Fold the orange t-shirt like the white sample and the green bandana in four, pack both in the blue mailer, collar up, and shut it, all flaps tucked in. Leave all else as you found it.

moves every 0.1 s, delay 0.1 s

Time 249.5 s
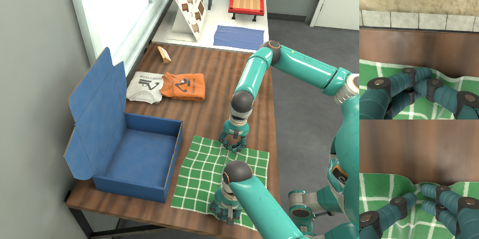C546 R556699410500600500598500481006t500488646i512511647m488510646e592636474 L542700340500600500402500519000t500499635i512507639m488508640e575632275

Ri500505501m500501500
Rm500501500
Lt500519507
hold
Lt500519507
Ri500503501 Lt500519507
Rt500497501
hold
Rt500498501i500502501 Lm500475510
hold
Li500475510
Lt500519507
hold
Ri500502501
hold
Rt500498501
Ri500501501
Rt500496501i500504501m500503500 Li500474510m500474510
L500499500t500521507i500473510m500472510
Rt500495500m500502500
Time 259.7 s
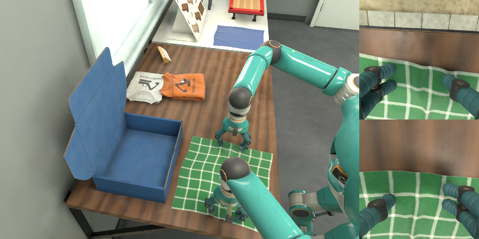C546 R556696410504600499598496481061t500460645i512538647m488538647e592635474 L542696340504600500402504519060t500539645i512462646m488462647e574631276

hold
Rt500498500i500502500m500502500 Lt500502500i500497500m500497500
hold
Rm500502500 Lt500502500i500498500m500498500
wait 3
R501500501500501500500 L497500503500501500500
R501500502500503500500 L495500507500503500500
R501501503500505500500 L495501508500505500500
R501502502500505500500 L495502507500505499500
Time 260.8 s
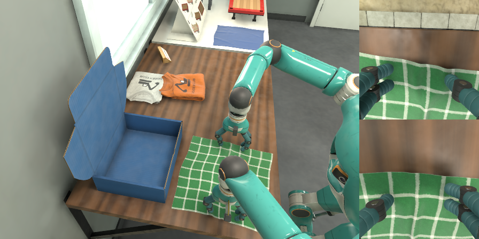C546 R556696410504600499598496479065t500458645i512540647m488541647e592635474 L540696341504600500402504521066t500542645i512459646m488459647e573631277

R501503502500505500500 L495503506500505499500
R501504501500505500500e501498501 L496504504500505500500
R501505501500504500500 L498505503500504500500
R500505500 L500505501500502500500
R500507500501501500500 L500506500
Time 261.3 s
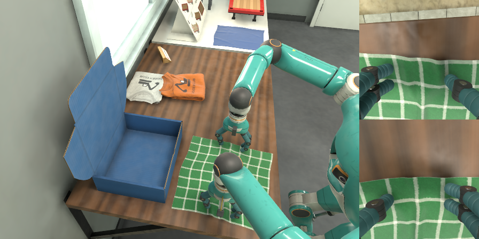C546 R556697411503600499595496470065t500458645i512540647m488541647e593635475 L538698344505600499405505530066t500542645i512459646m488459647e571632280

R500507500 L500506499
R500504500500500500500 L500504500
Rt500499501
hold
hold
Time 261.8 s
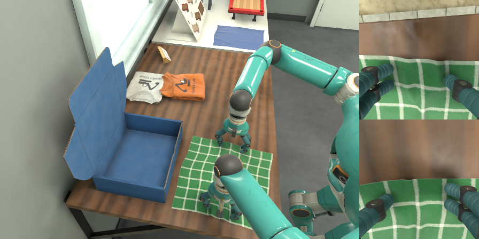C546 R556699411503600500595497470065t500458645i512540647m488541647e593636475 L538699344504600500405504530065t500542645i512459646m488459647e571633280

Rt500504500i500497500m500497500 Lt500497500i500502500m500502500
Rt500511499i500492499m500492499 Lt500491500i500506500m500506500
Rt500518497i500487498m500487498 Lt500496500i500503500m500503500
R501503500t500517497i500488498m500488498 Lt500500501i500501500m500501500
Rt500511498i500490499m500490499 Lt500498500i500501500m500501500
Rt500490503i500506502m500505502 Lt500494500i500504500m500504500
